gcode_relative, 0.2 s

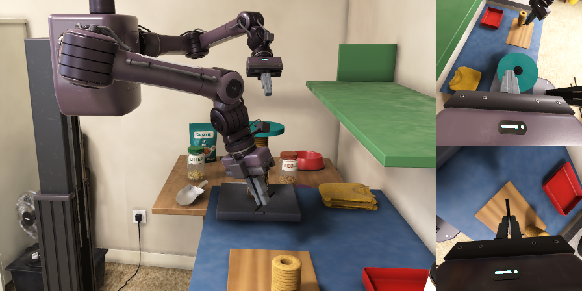R 505 -313 170, 37 3 -93, 75 -60 28, 6. L 529 106 360, 13 -68 -72, -98 -19 0, 0. Base. Camera 468 -1263 556, -7 96 -26, 100 7 0

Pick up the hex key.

T1 G91 G1 X-0.1 Y26.2 Z21.8 A7.7 B-3.6 C-10.4 S0.0
